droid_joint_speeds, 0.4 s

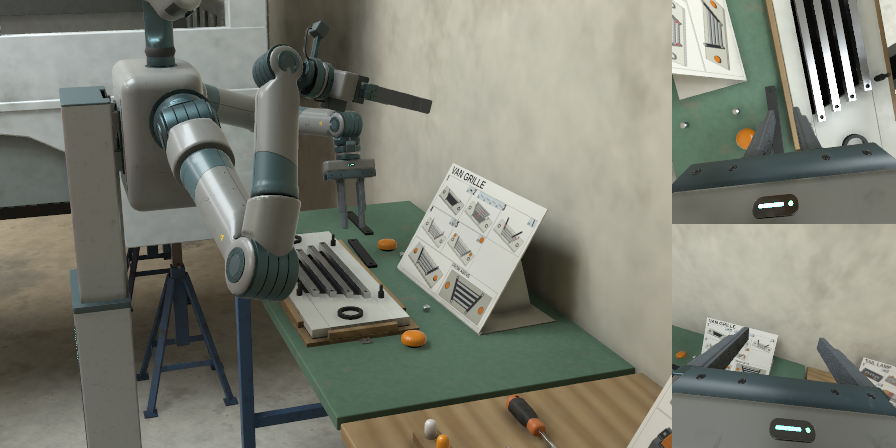R joints 11 65 57 142 -95 91 25, 435 -464 513, 95 15 -29, 17 -98 5, 128. L joints 66 41 -75 113 -99 79 -25, 534 111 86, -2 -32 -95, -100 6 0, 34. Torso joints 815. Base. Camera -172 -1973 816, 29 90 -32, 95 -30 -1

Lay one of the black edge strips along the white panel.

[0.00, 0.00, 0.00, 0.00, 0.00, 0.00, 0.00, 0.00, -0.08, 0.03, -0.01, -0.21, 0.01, -0.09, -0.27, 0.73, 0.000, 0.000, 0.000, 0.000]
